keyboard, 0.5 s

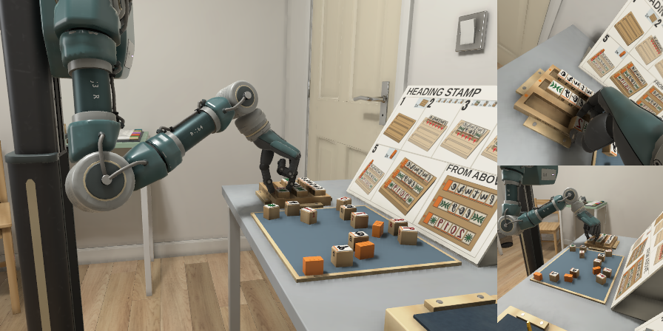R 72 225 858, -1 100 2, 98 1 19, 13, tips 15 27 124, 15 66 126, 7 45 63, -10 43 56, -22 42 51. Base. Camera 263, 0 20 98, 100 0 0

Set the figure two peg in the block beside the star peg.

> r13 z4 thumb 0 -2 0 index 0 3 0 middle 0 0 2
